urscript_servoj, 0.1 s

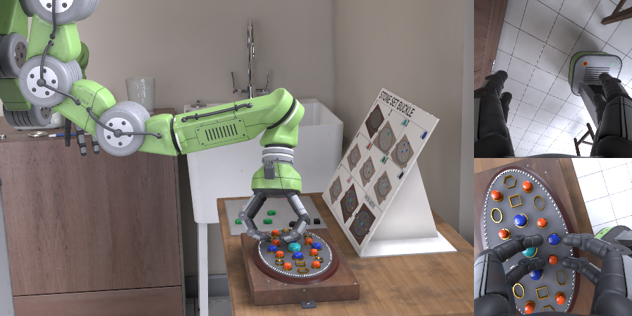R joints 34 -15 57 59 108 129 -46, 343 -504 52, -28 -32 -91, -76 65 1, 22, tips 18 -19 131, 18 19 131, -18 19 130, -18 -19 130. L joints 49 -36 62 88 62 -150 103, 277 426 87, 0 0 -100, 0 -100 0, 126, tips 18 74 147, 18 -74 147, -18 -74 147, -18 74 147. Torso joints 774. Base. Camera -367 -1688 541, 46 86 -23, 87 -48 -4
servoj([0.5983, -0.2617, 0.9909, 1.0364, 1.8856, 2.2529, -0.8015]) # right
rq_move(210) # right
set_thumb([0.018, -0.019, 0.131]) # right
set_index([0.018, 0.019, 0.131]) # right
set_middle([-0.018, 0.019, 0.130]) # right
set_ring([-0.018, -0.019, 0.130]) # right
servoj([0.8607, -0.6290, 1.0850, 1.5273, 1.0812, -2.6221, 1.7917]) # left
rq_move(0) # left
set_thumb([0.018, 0.074, 0.147]) # left
set_index([0.018, -0.074, 0.147]) # left
set_middle([-0.018, -0.074, 0.147]) # left
set_ring([-0.018, 0.074, 0.147]) # left
set_torso([0.774])
set_base([0.000, 0.000, 0.0000])

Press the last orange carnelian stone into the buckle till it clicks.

servoj([0.5979, -0.2708, 1.0206, 1.0348, 1.8647, 2.2831, -0.8287]) # right
set_middle([-0.018, 0.018, 0.130]) # right
set_base([0.000, 0.000, -0.0001])
